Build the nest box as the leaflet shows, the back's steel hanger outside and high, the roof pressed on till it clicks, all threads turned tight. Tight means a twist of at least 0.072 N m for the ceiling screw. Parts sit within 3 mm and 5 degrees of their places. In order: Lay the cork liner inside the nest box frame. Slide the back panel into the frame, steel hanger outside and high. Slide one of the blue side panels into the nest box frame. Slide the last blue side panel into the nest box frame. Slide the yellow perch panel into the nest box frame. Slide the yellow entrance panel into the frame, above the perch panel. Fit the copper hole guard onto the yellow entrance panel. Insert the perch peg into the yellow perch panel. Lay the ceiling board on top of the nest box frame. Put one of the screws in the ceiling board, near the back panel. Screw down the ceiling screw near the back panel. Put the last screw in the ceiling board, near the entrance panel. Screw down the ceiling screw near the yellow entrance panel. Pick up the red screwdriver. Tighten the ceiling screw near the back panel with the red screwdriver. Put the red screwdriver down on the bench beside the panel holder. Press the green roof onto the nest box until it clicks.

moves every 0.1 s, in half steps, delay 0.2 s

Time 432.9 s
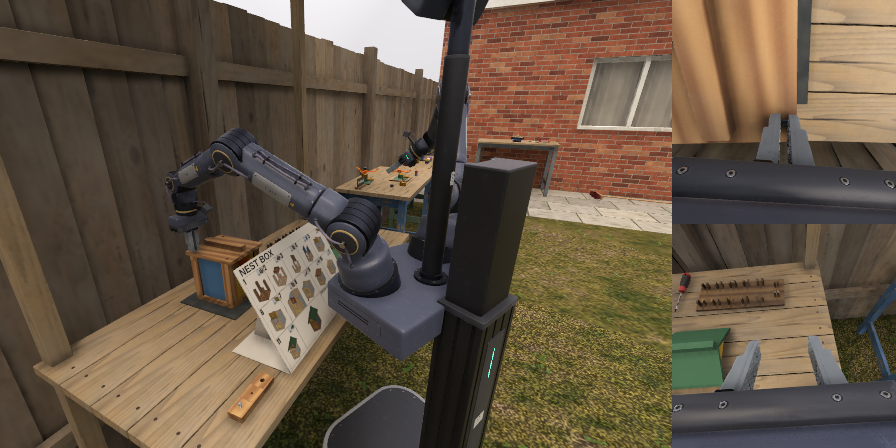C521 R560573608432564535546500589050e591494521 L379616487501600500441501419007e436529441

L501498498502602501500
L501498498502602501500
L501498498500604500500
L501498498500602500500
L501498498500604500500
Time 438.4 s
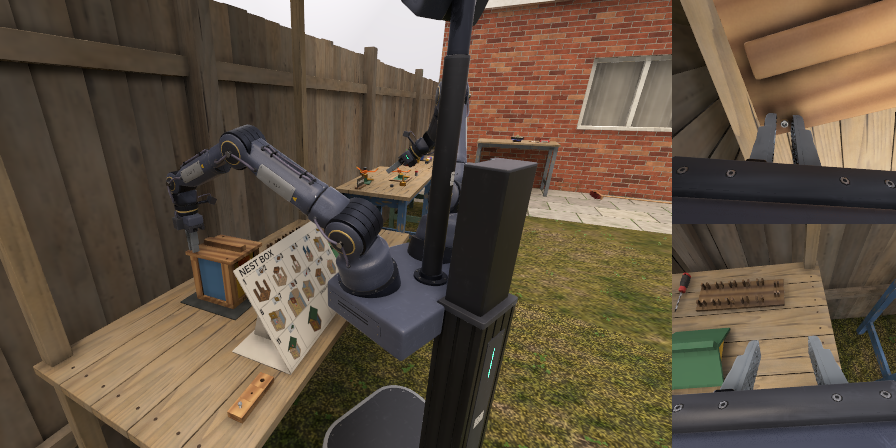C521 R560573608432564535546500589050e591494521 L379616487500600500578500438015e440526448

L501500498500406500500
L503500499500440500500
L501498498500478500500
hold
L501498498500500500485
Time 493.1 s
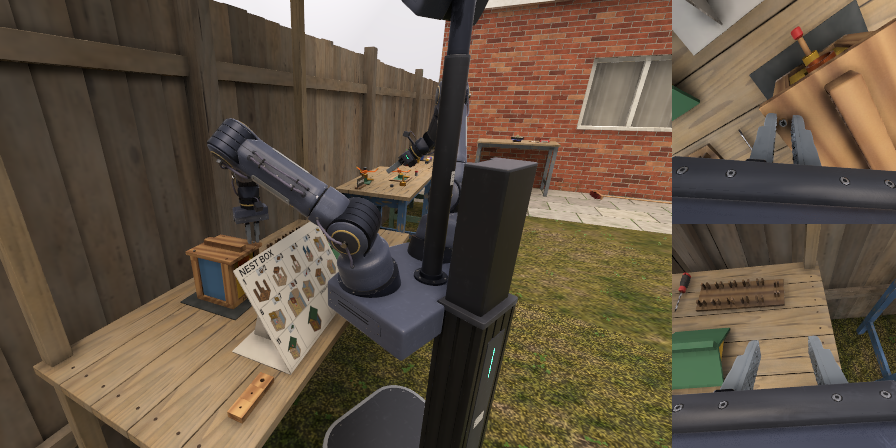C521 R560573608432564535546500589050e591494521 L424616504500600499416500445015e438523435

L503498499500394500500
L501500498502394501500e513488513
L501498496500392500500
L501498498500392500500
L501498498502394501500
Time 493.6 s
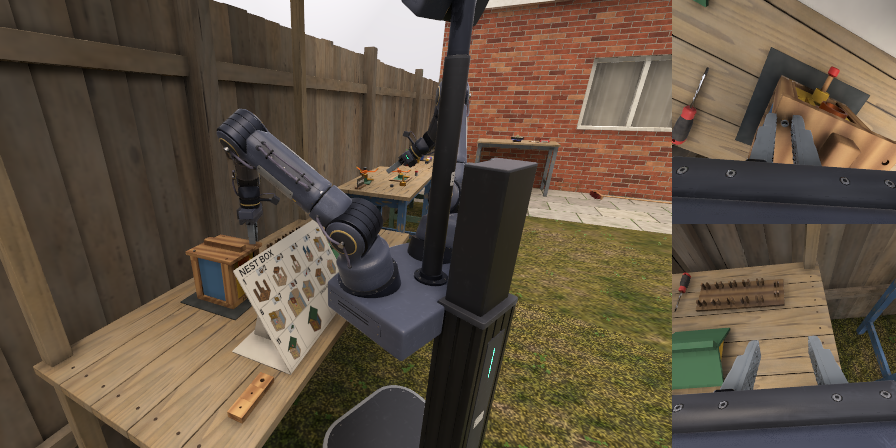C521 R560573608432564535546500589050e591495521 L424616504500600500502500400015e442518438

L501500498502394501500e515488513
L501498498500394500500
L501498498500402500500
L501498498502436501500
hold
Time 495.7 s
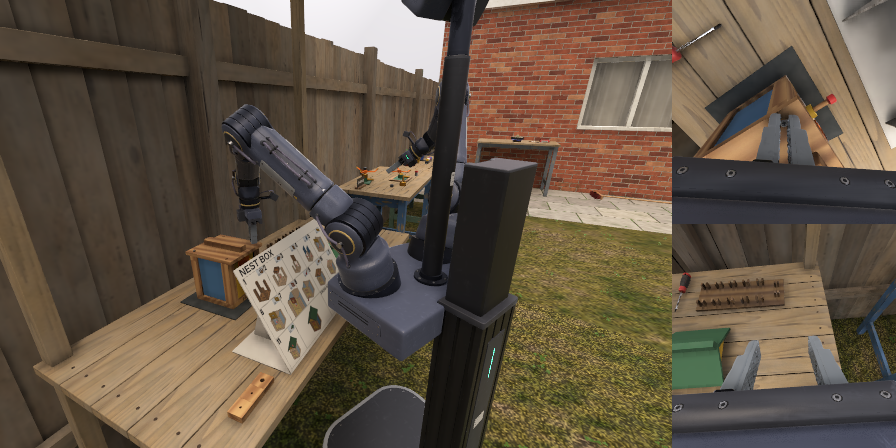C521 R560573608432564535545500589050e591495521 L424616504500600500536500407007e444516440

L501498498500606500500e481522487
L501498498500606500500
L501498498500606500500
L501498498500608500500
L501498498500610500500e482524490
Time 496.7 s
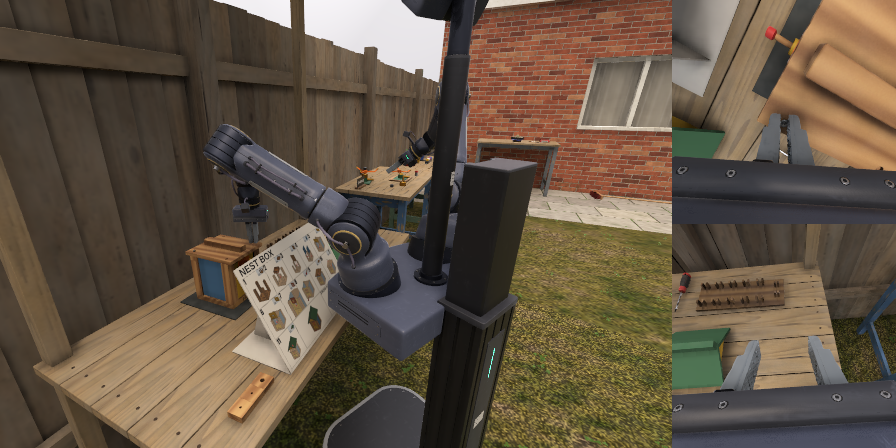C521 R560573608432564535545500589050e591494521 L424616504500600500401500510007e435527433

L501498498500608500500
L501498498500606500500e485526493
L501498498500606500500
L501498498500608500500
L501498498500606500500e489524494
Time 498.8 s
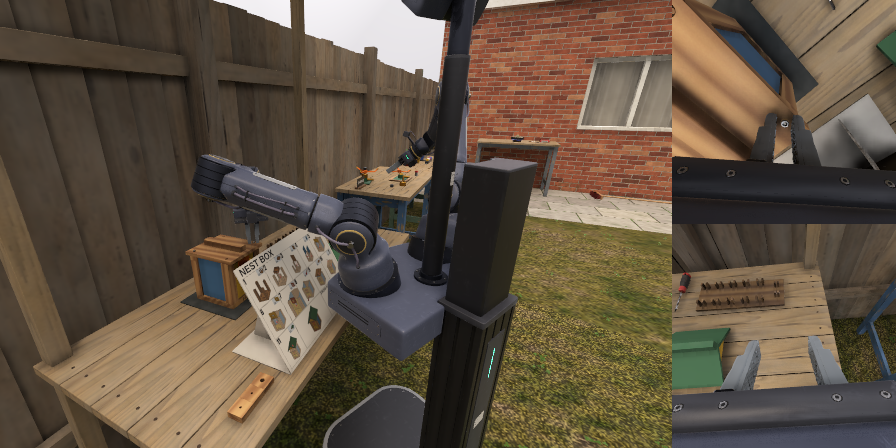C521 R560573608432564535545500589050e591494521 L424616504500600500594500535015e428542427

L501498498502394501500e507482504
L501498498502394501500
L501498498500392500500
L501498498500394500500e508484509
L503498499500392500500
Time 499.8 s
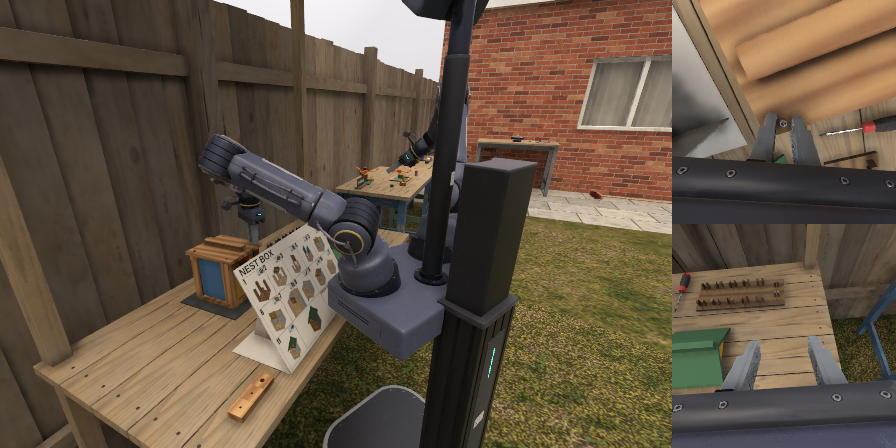C521 R560573608432564535546500589050e591494521 L424616504500600500427500568015e432531431

L501498498500392500500
L501498498500394500500
L503498499502394501500e513482511
L503498497500392500500
L501498496500392500500
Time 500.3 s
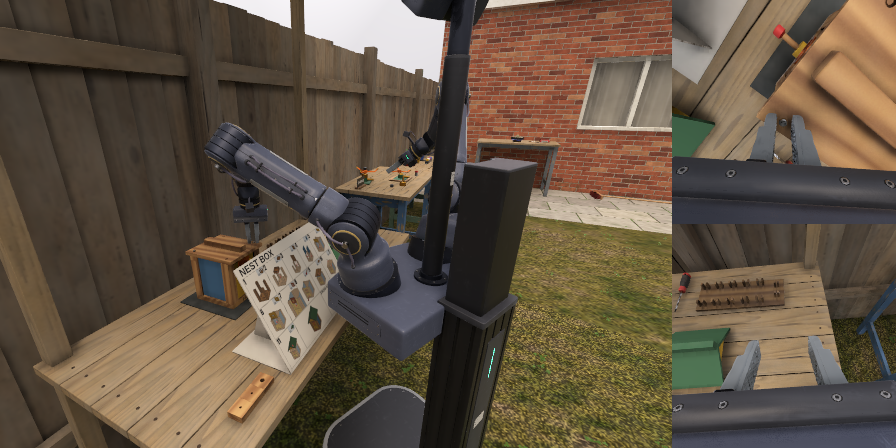C521 R560573608432564535546500589050e591494521 L424616504500600500403500474015e436526434

L501498498500392500500e513484513
L501498498500392500500
L501498498500392500500
L500498500502394501500e515486513
L501500498502392501500
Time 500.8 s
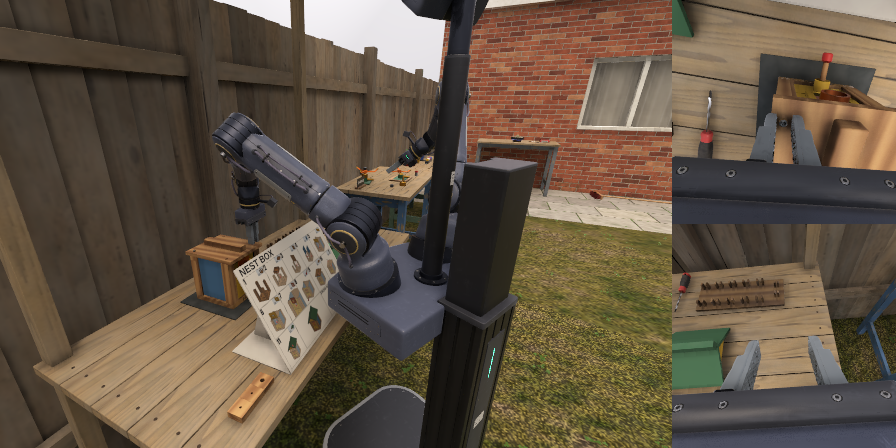C521 R560573608432564535546500589050e591494521 L424616504500600499472499404015e440521437

L501500498500392500500
L503498499500394500500
L503498499500394500500e515488513
L501498498500394500500
L499498497500400500500
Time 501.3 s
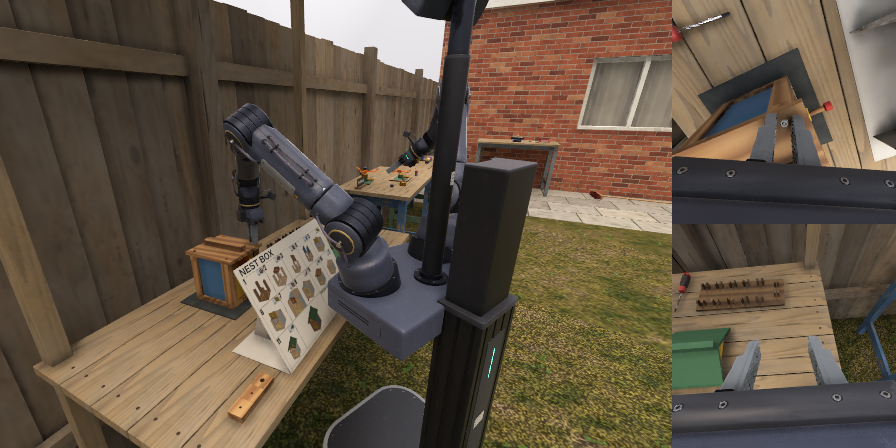C521 R560573608432564535546500589050e591494521 L424616504500600500567500426015e445516441

L501498498502438501500
L501498498502480501500
hold
L501500498500500500485
hold
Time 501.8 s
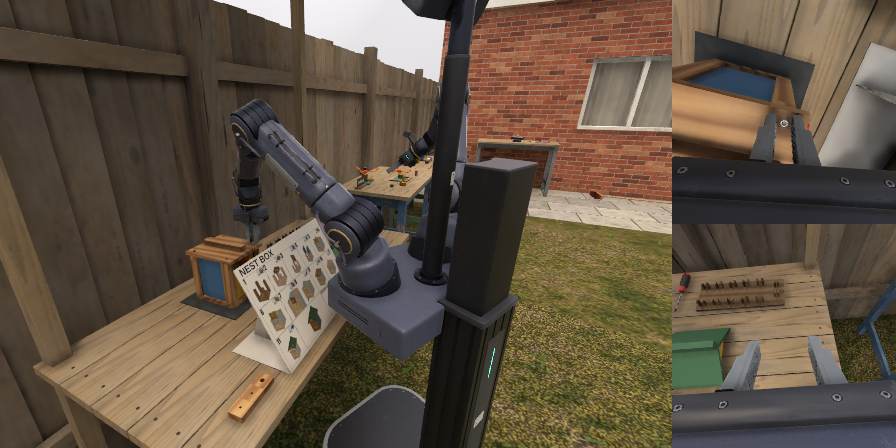C521 R560573608432564535546500589050e591494521 L424616504500600500597500475015e448513444

hold
L501498498
L501498498500508500500
L501498498500546500500
L501498498500586500500e482516486
L501498498500604500500
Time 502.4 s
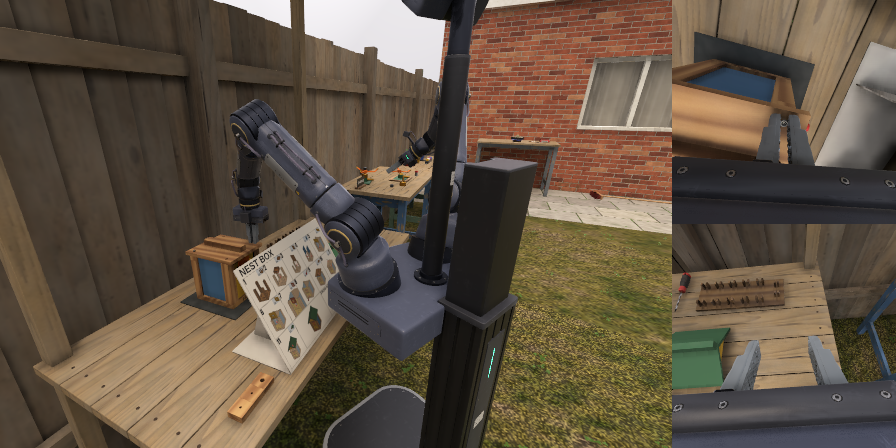C521 R560573608432564535545500589050e591494521 L424616504500600500596500473007e448513444

L501498498500606500500
L501498498500606500500e480518485
L501498498500606500500
L501498498500608500500
L501498498500606500500
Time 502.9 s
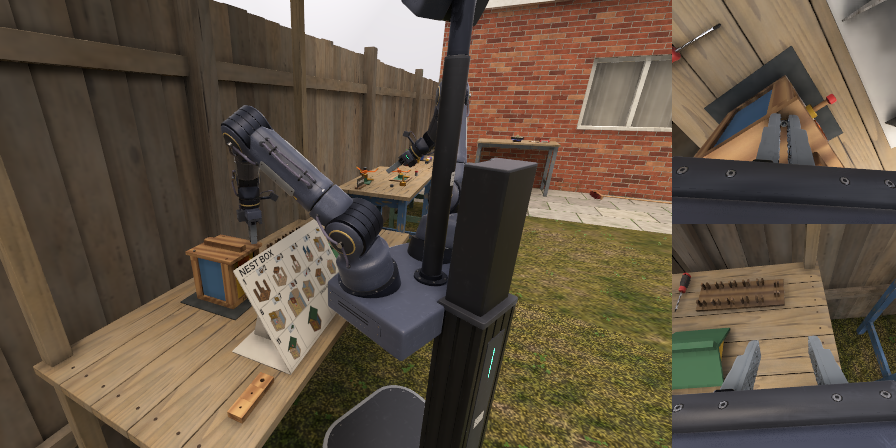C521 R560573608432564535545500589050e591495521 L424616504500600500536500407007e444517440

L501498498500608500500e479522487
L501498498500608500500
L501498498500606500500
L501498498500606500500e483522488
L501498498500606500500
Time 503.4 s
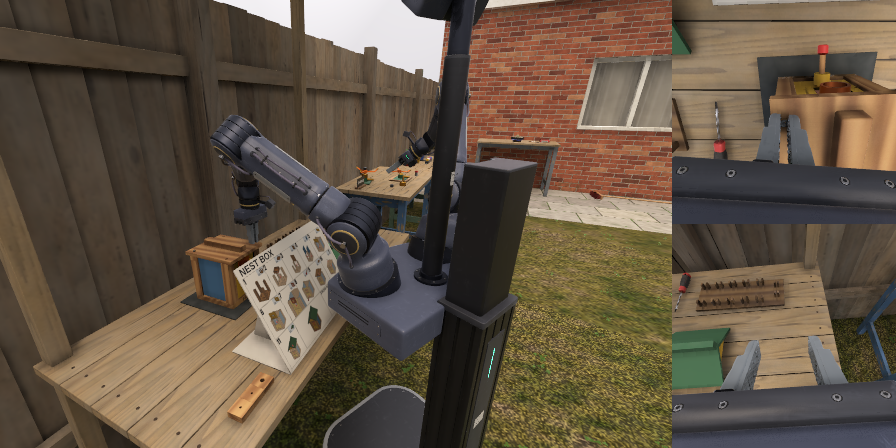C521 R560573608432564535545500589050e591494521 L424616504500600500439500421007e439522436

L501498498500606500500
L501498498500608500500e484524491
L501498498500606500500
L501498498500606500500
L501498498500606500500e486522491
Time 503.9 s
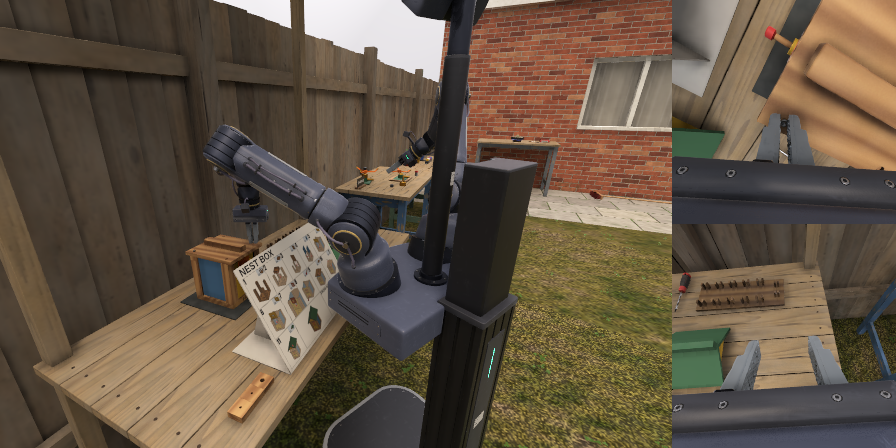C521 R560573608432564535545500589050e591494521 L424616504500600500401500510007e435528432

L501498498500608500500
L501498498500608500500
L501498498500606500500e490522492
L501498498500610500500
L501498498500610500500e487528494
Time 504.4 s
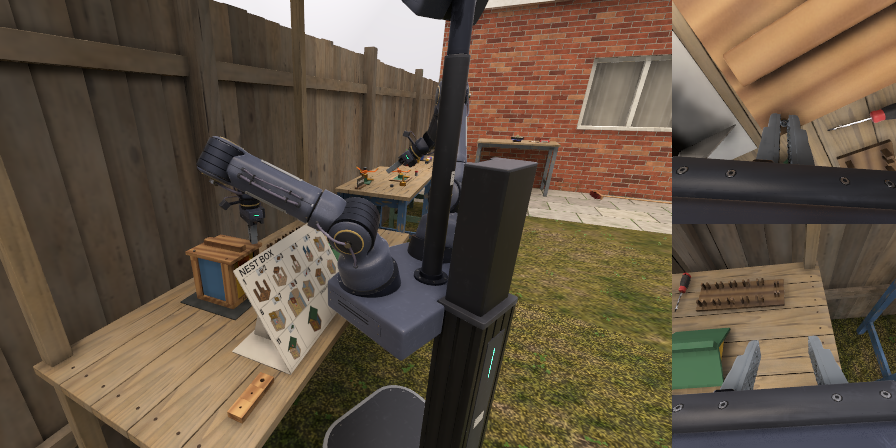C521 R560573608432564535545500589050e591494521 L424616504500600500455500589007e431533430

L501498498500606500500
L501498498500608500500
L503498499500608500500
L503498497500608500500e491524495
L501500496500600500514
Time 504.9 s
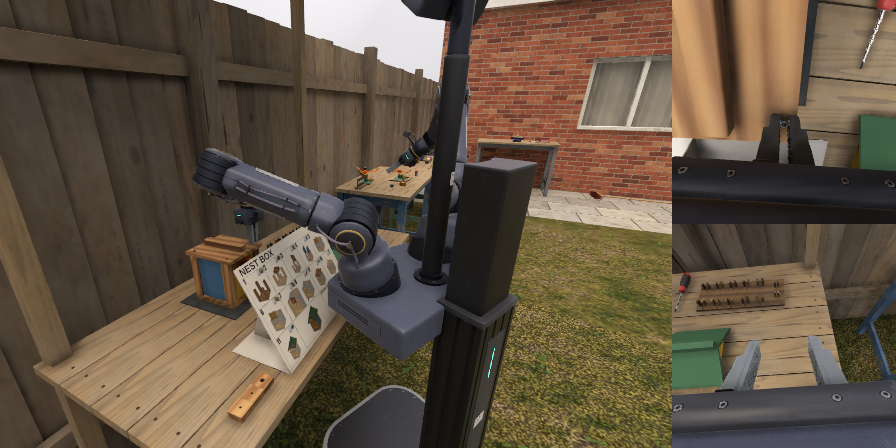C521 R560573608432564535545500589050e591494521 L424616504500600500553500585008e429539428

L501500498500562500500
L501500498500524500500
hold
L501498498
hold
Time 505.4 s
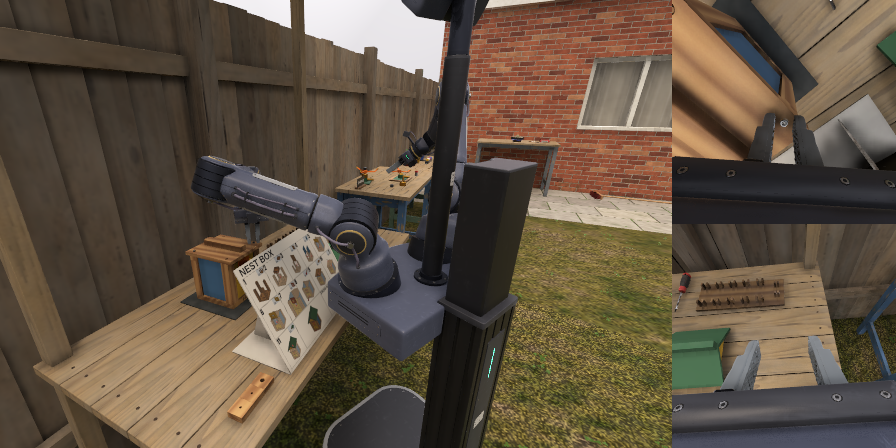C521 R560573608432564535546500589050e591495521 L424616504500600500595500531022e427542427

hold
L501486498
L503474499
L503468499
L501466498500494500500
L501476498500468500500e504488499
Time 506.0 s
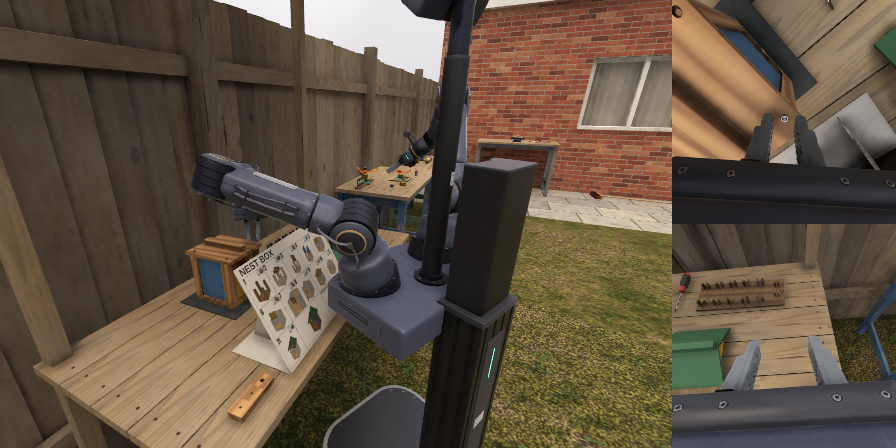C521 R560573608432564535545500589050e591495521 L425613504500600500595500531022e428541427

L503488499500442500500e504490501
L500494500500430500500e505488504
L500494500502426501500
L501494498502426501500
L500492500502432501500
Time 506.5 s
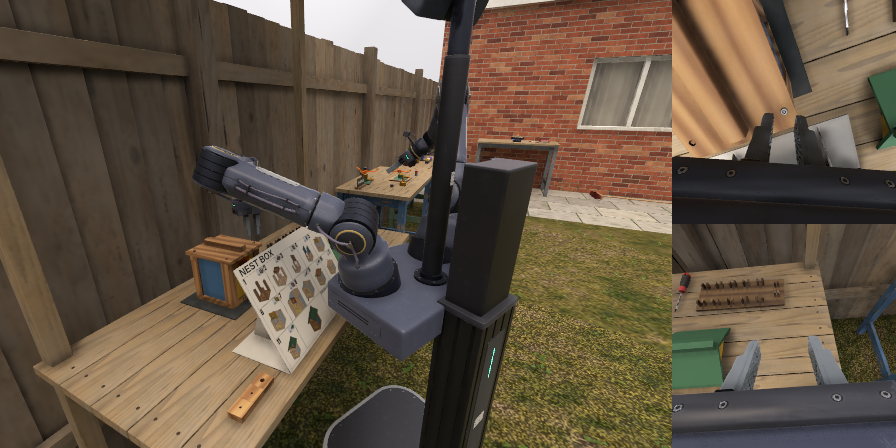C521 R560573608432564535546500589050e591494521 L424609504500600500573500569022e429537427

L494482519504460508500e505492516
L486470544506488515509
L477474570510502520500
L468486591513504525527
L465502602514506528500
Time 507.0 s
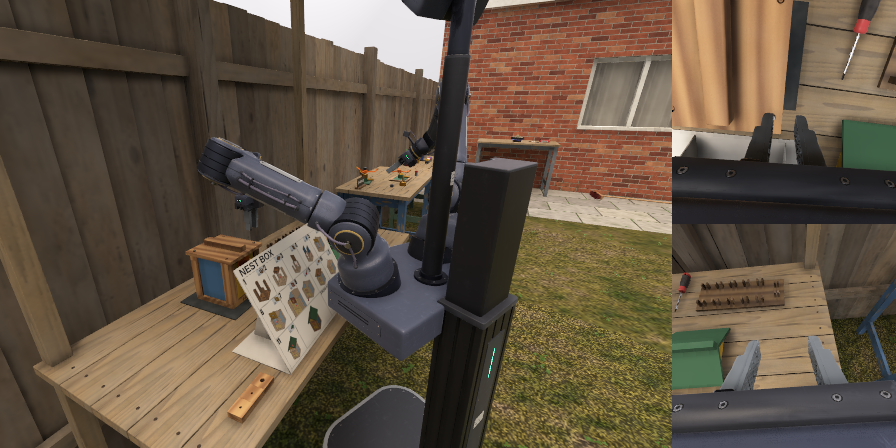C521 R560573608432564535546500589050e591494521 L422604511492600503541500591022e431533431

L465516602513506530500e509530575
L465530602515506530500e511538575
L468544597515506530500e512544571
L470558587515506530500
L473568577516506528500
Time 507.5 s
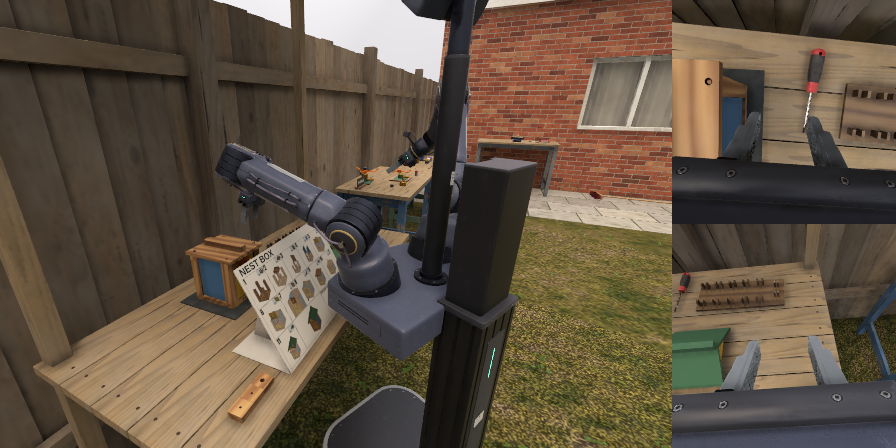C521 R560573608432564535546500589050e591494521 L412608539467593516545500589049e434538450

L476580566518506529500
L481586553518506529500e511560544
L486590537517506526500e508566534
L490588524515506524500
L494570513512506521500
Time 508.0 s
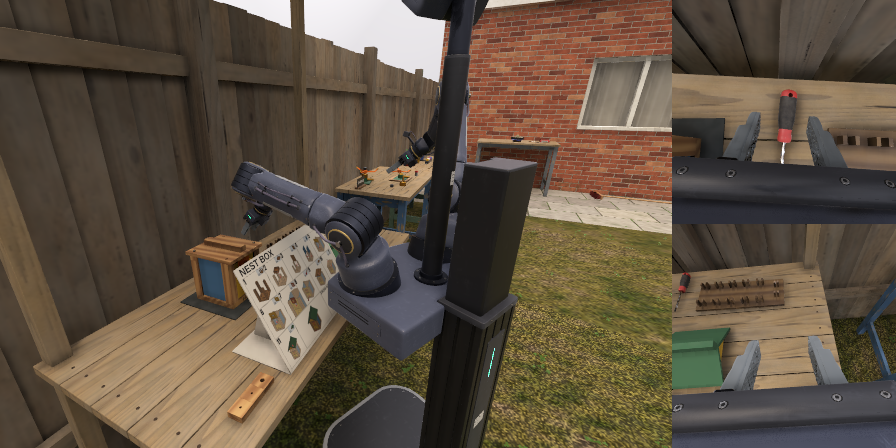C521 R560573608432564535546500589050e591494521 L405629558445578531549500587049e438552466

L499552504510504514500
L500528500506502508500
hold
hold
hold
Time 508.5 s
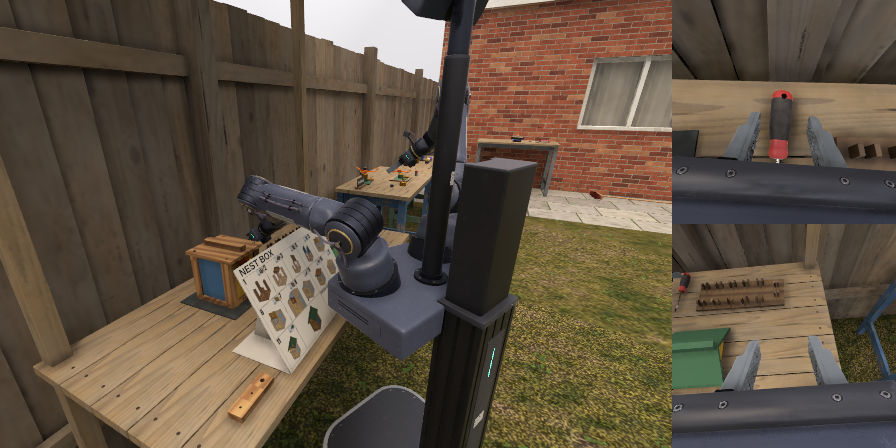C521 R560573608432564535546500589050e591494521 L404644561436567539552500585049e440563471

hold
hold
L499498497
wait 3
L491516501
L484534505
L480542508
L480542510e511548512
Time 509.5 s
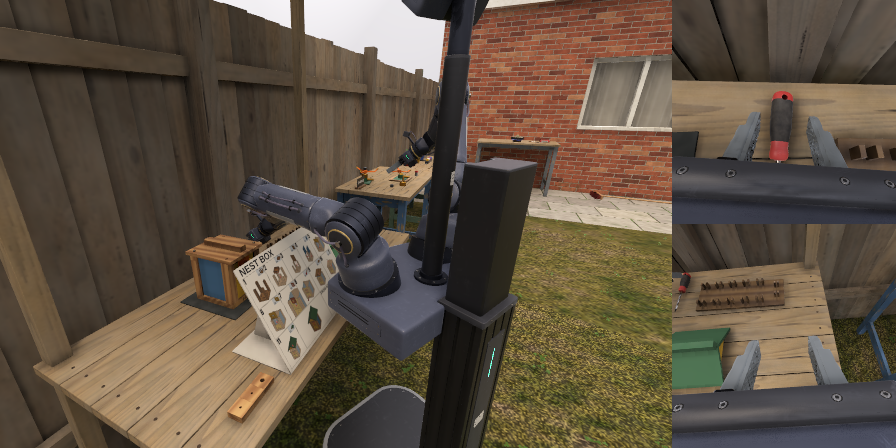C521 R560573608432564535545500589050e591494521 L403645561436567539552500585049e440565471

L480542508500498500500e513554513
L484538505
L491532503
L498524499
L501512498
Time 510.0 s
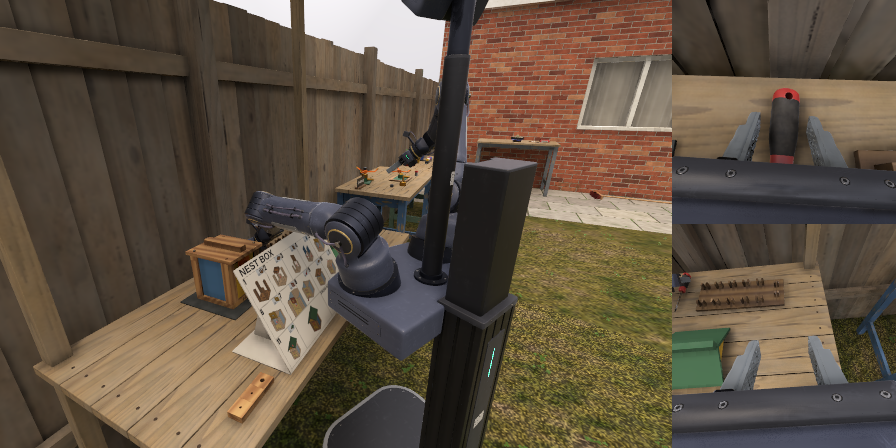C521 R560573608432564535546500589050e591494521 L397657564436567538551500586049e443577475

L501502498
hold
L501498498501500498460
L501498498501500498460
L499498496500500500460
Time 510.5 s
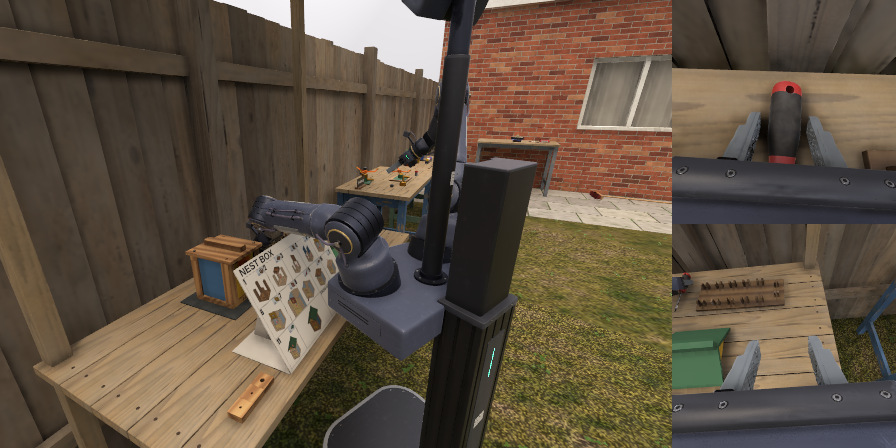C521 R560573608432564535546500589050e591494521 L397660564436567538552500586049e444579476

hold
L501498498500500500460
L501498498500500500490
L501498498500500500490
L501498498500500500490
hold
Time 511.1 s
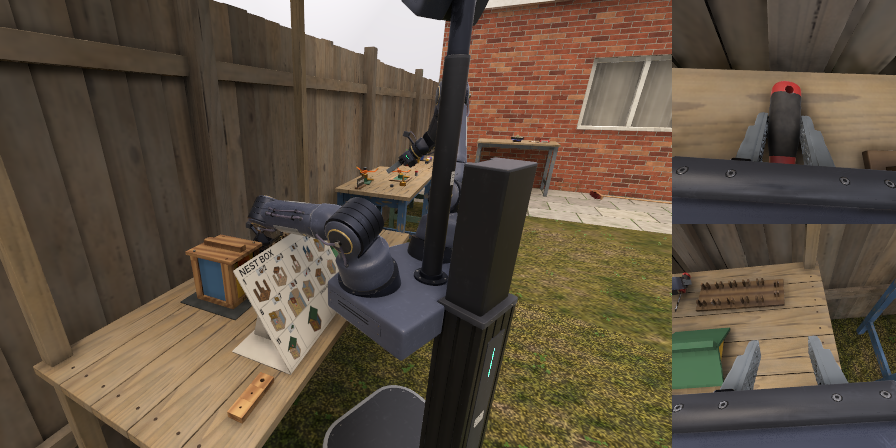C521 R560573608432564535546500589050e591494521 L397660564437567538551500586033e444579476

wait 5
L501478498
L501456496
L504436487
Re495502503 L510426476e474438470
L517418461e469430458
L525420449
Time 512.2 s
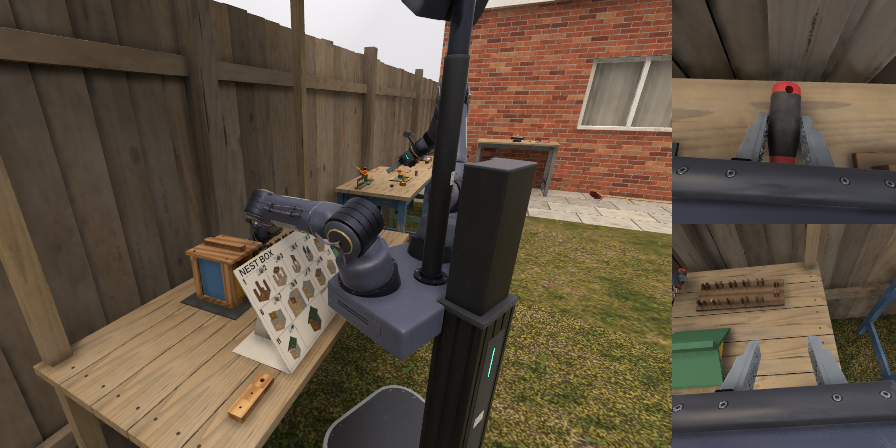C521 R560573608432564535545500589050e591494521 L397652563436567538552500586033e442572474

L527418444
L529418442
L526426447e490434453
L522432452e494444454
L517446459
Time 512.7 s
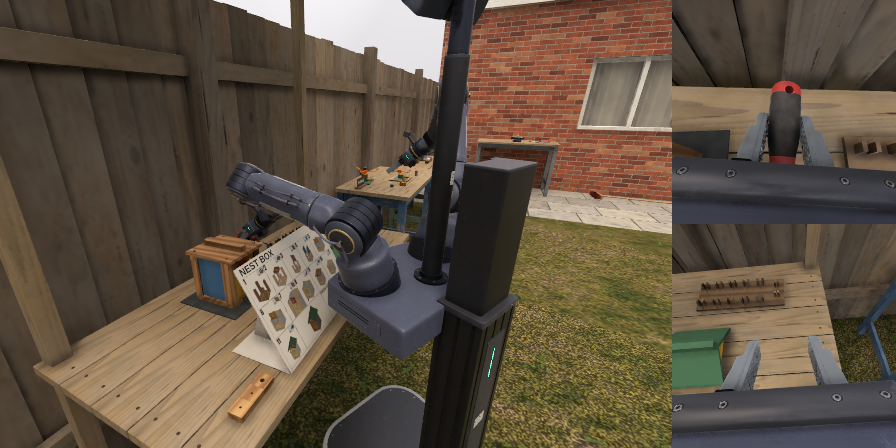C521 R560573608432564535545500589050e591494521 L404630551436567538552500586033e436550461

L514460471
L507478485
hold
hold
hold
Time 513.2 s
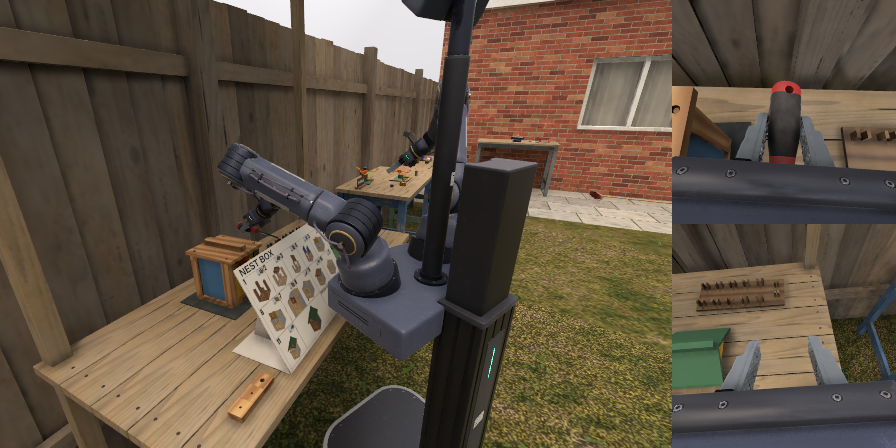C521 R560573608432564535545500589050e591495521 L408618542436567538551500586033e435539452

hold
hold
hold
L503498499
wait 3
B501498500
B504491500
B509481500
B514472500
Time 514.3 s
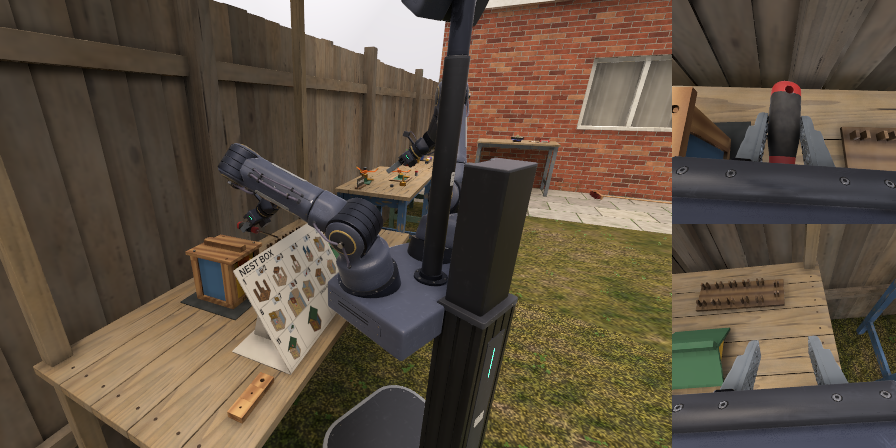C521 R560573608432564535546500589050e591495521 L408618542437567538551500586033e435539453

B518463500
B522456500
B525450500
B527446500
B528442500
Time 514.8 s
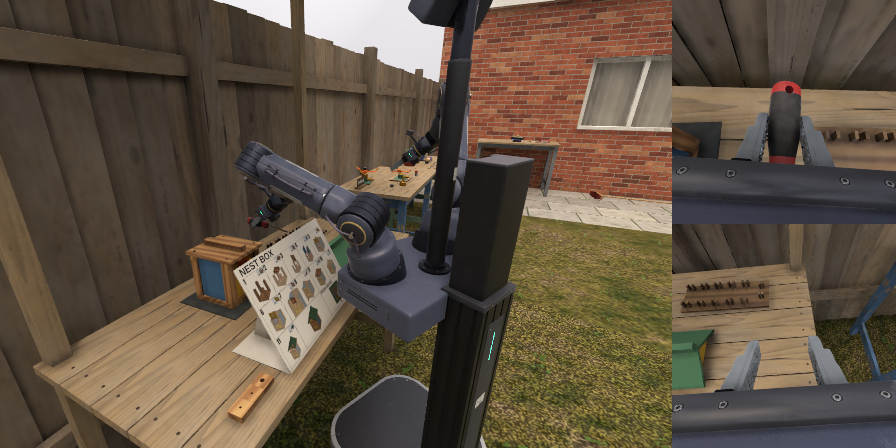C521 R568573625432564535546500589050e599495538 L416618559437567538552500586033e444539470

B528442500
B529440500
B528443500
B527445500
B524452500
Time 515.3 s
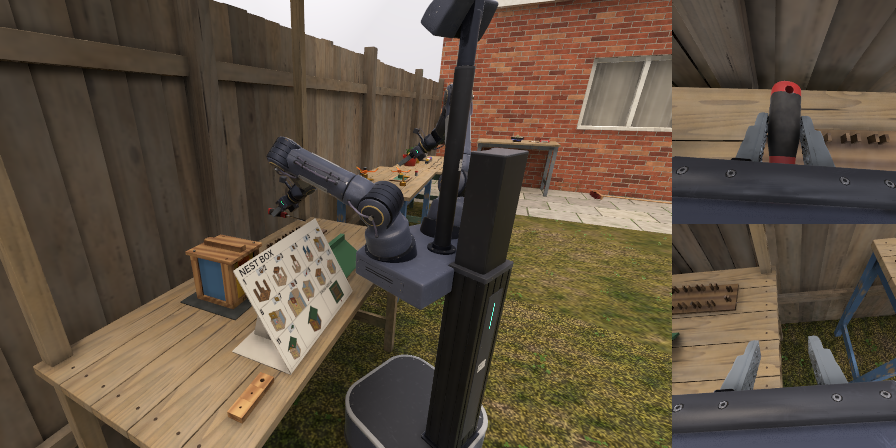C521 R584573657432564535546500589050e615495569 L432618591436567538551500586033e459539501

B521458500
L498498493 B517465500
B512475500
B508484500
B504493500
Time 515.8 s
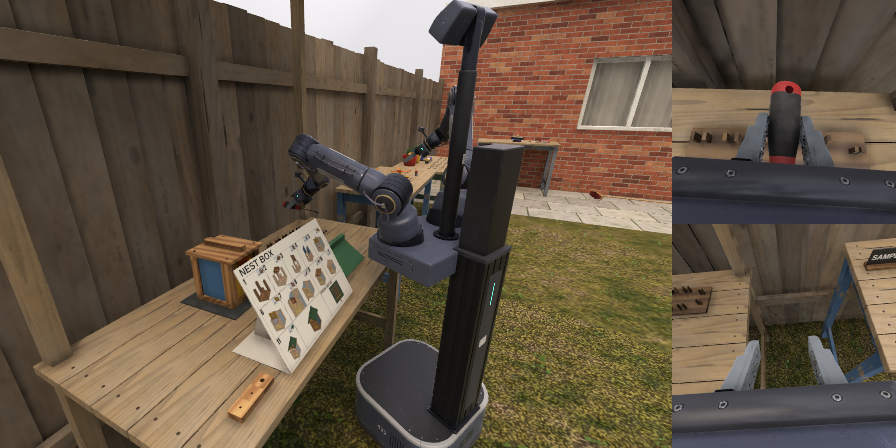C521 R597573683432564535545500589050e627495595 L444618617436567538551500586033e471539527

B508502500
B520510500
B534517500
B544521501
B546521501
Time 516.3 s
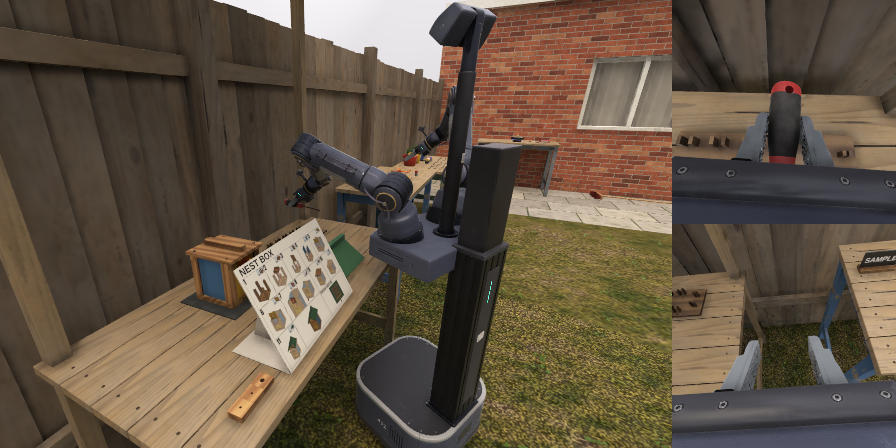C521 R596572688431564535546500589050e625495601 L443617622436567538551500586033e470539533

B542519500
B532515500
B518509500
hold
hold
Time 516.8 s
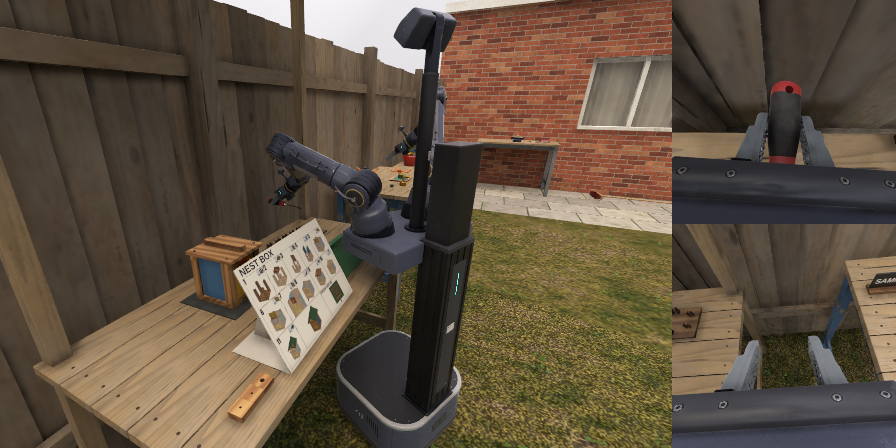C521 R572573700432564535545500589050e603495612 L420618634437567538551500586033e448539544

hold
hold
hold
hold
hold
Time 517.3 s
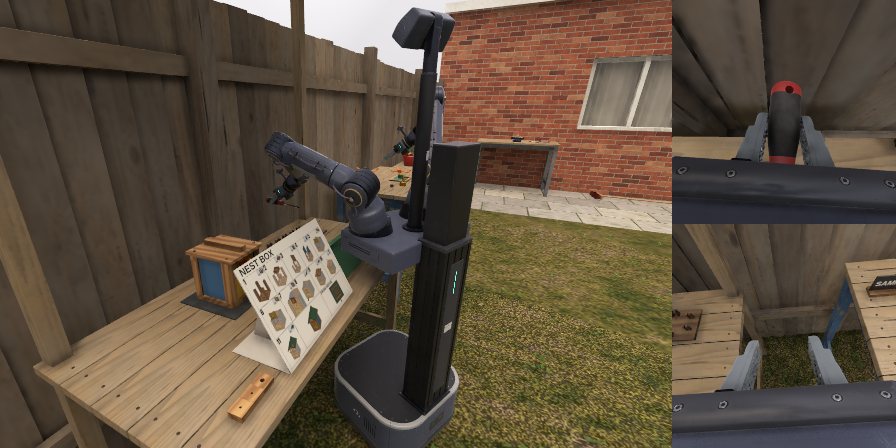C521 R571573700432564535545500589050e602495613 L419618634436567538551500586033e446539544

L520496496498496493500
L542496493494490487500
L561500488489484482500
L575508484486478479500
L581514476483474480500e517506537
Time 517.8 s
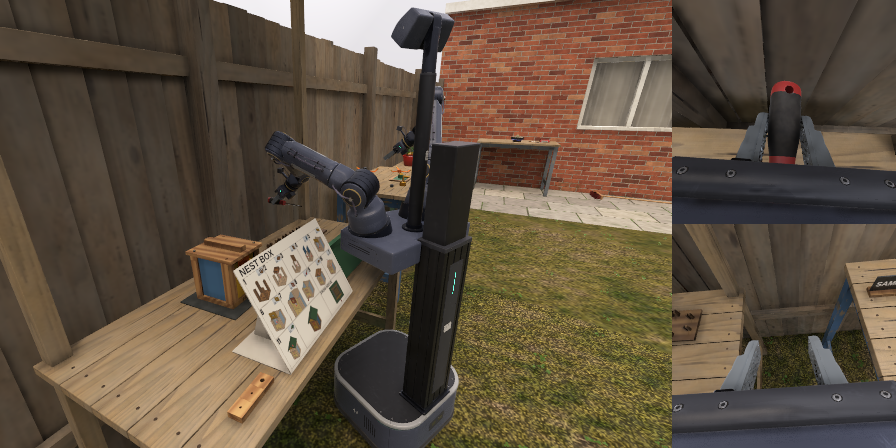C521 R571573700432564535545500589050e602495613 L423618633438571534548500588033e447538546

L581518470483472482500e517510537
L579520465483470486500e519514540
L576520462482470490500
L573520457484468493500
L567518455484466497500
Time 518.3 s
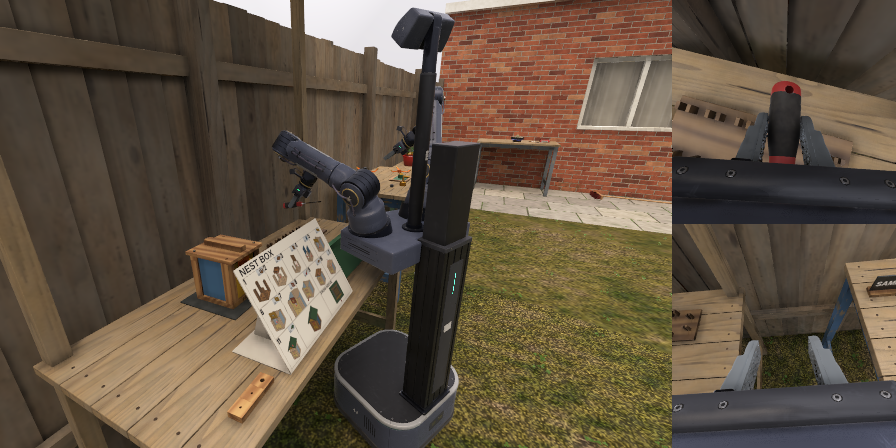C521 R571573700432564535545500589050e602495613 L445622627447584509526506596033e452539555

L562518453487466502500
L557518455487466506500e524520537
L552518456489466509500e524524537
R499498497 L547518460492466510500e526526538
L546518462496466513500
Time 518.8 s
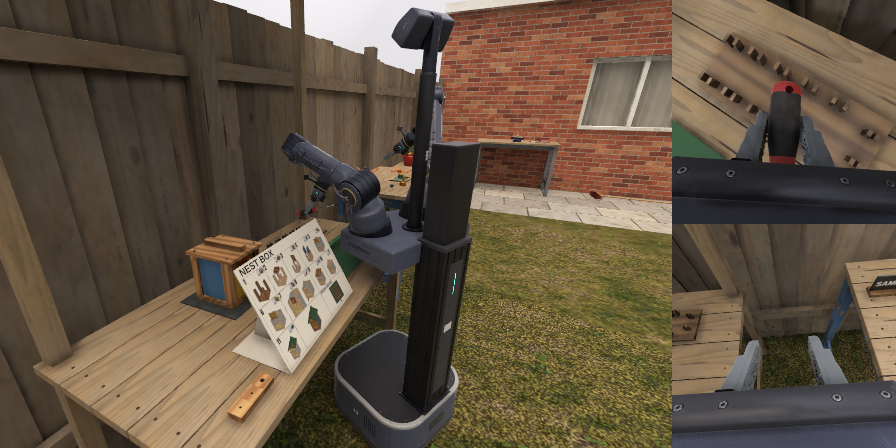C521 R571573700432564535545500589050e602495613 L463627615449584481495519598033e459542566

L543520466497468516500
L539524471498470518500
L537526476500470519500e538522538
L536530480504470520500e545516538
L535534482508470520500e541522535
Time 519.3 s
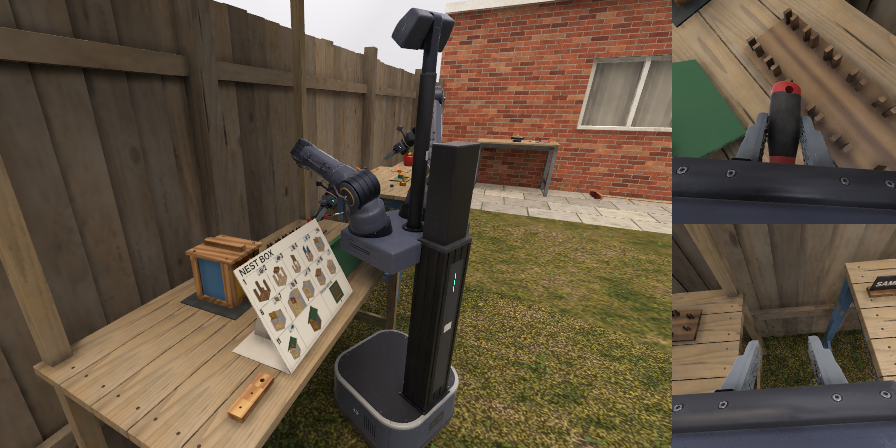C521 R571573700432564535545500589050e602495613 L475633606447575461463520590033e467548575

L533542488511472518500
L530546491509476518500
L523542495508482513500
L516534495507488511500
L509518497504494506500
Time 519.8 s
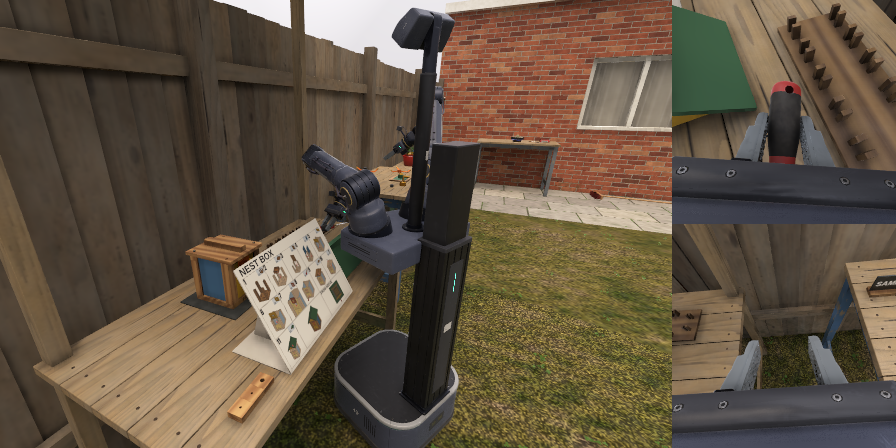C521 R571573701432564535545500589050e602495613 L485644603445568451437506578033e477555585

hold
hold
hold
hold
L499514497
L499530497502500501500
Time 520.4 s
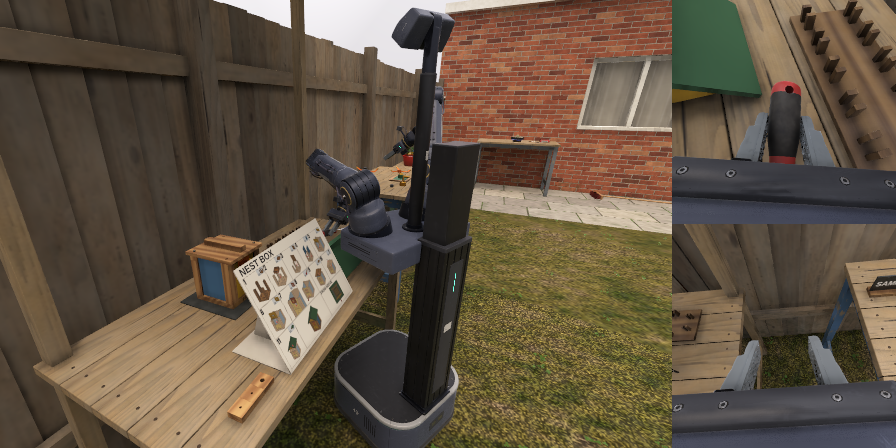C521 R571573701432564535545500589050e602495613 L487649603445567450433500574033e480559587

L499538497
L500532500503502499500e499528502
L501526498503502499500
L501518498
L501512498502500501500
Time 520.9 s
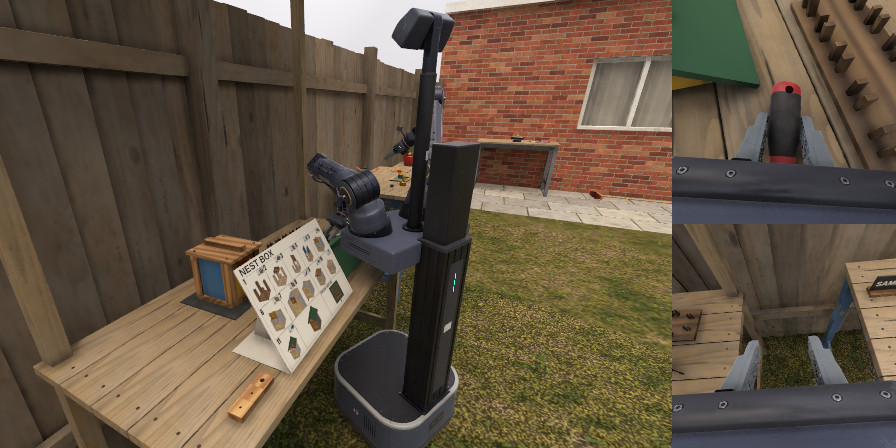C521 R571573701432564535545500589050e602495613 L487656603445567450433499574033e481565588

L499510497502500501514
L499506497
hold
hold
hold
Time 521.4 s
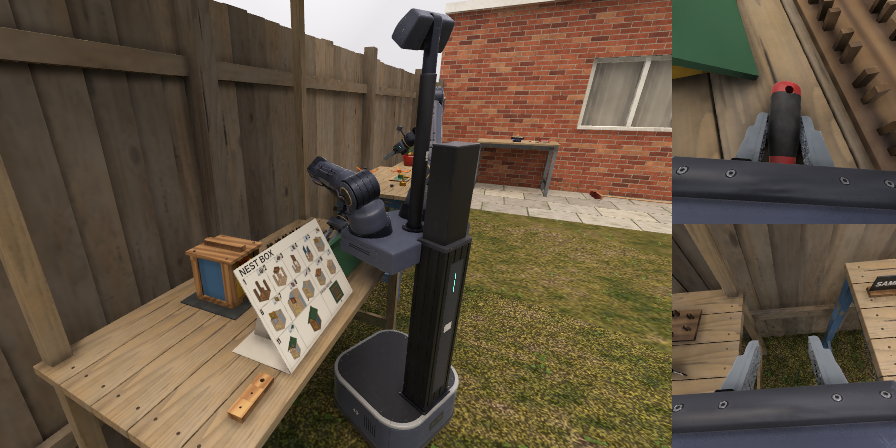C521 R571573701432564535545500589050e602495613 L487660603444567451433499574033e481567588

hold
hold
hold
L501498498504500493500
L501498498511500487500
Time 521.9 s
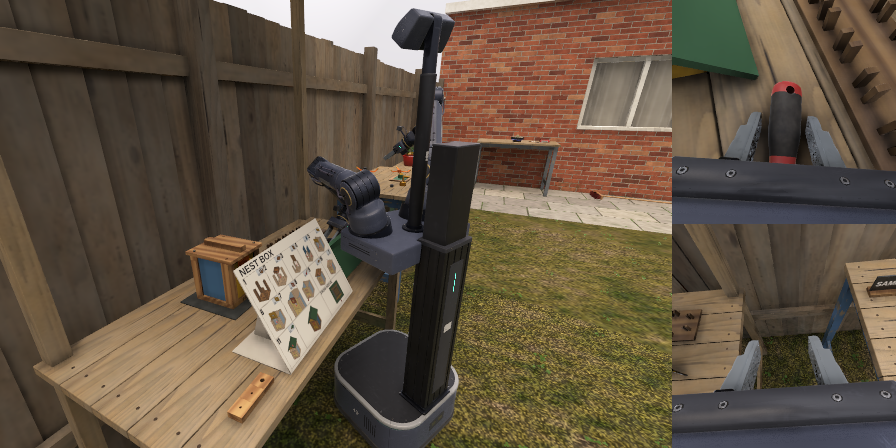C521 R571573701432564535545500589050e602495613 L487660603444567451433499574047e481567588

L501496498517500480500
L501498498522500478500
L500498500523500474500
L500498500524500472500e437482454
L503498499524500472500
